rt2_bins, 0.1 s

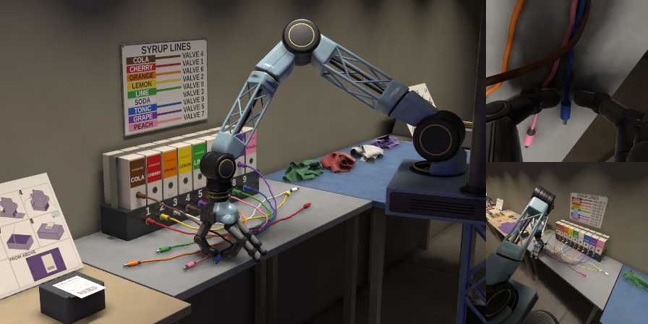R 653 253 10, -3 2 -100, -100 -5 3, 17, tips 0 -21 158, 30 125 157, 0 19 160, -30 125 157. Base. Camera -78 2043 781, 34 -91 -24, -94 -35 0

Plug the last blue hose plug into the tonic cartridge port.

0 128 128 127 128 127 127 227 128 128 128 128 128 128 128 128 128 128 128 128 128 128 128
